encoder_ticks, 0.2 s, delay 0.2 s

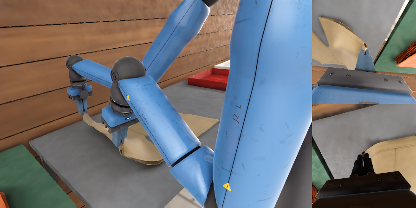R joints 23 33 76 -1 -102 -161, 600 -442 111, 10 -6 -99, -67 -74 -2, 9. L joints -48 0 130 -2 -106 0, 350 -76 159, 30 -28 -91, 73 69 3, 3. Torso joints 686. Base. Camera 203 433 458, 6 -93 -36, -100 -3 -8
2310,2425,2908,2034,885,216,9,1497,2052,3523,2023,843,2052,3,686,0,0,2048

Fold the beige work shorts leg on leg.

2340,2401,3000,2049,851,192,4,1396,2061,3583,1927,835,2108,2,686,0,0,2048
